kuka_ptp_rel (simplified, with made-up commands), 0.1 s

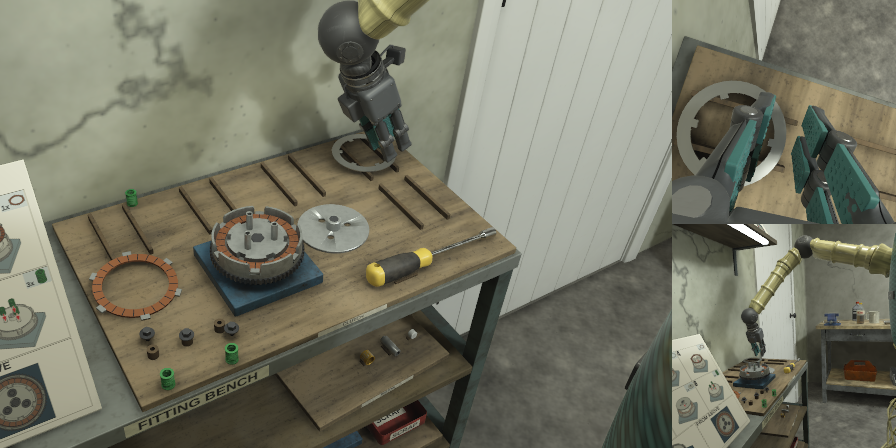R joints 114 23 24 90 105 59 -33, 796 -338 72, -5 -42 -91, -99 13 -1, 28. Torso joints 740. Base. Camera 105 406 747, 56 -52 -65, -64 -77 6

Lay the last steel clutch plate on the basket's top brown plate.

PTP_REL {A1 -0.38, A2 -0.11, A3 -0.02, A4 -0.11, A5 -0.25, A6 -0.27, A7 0.04}
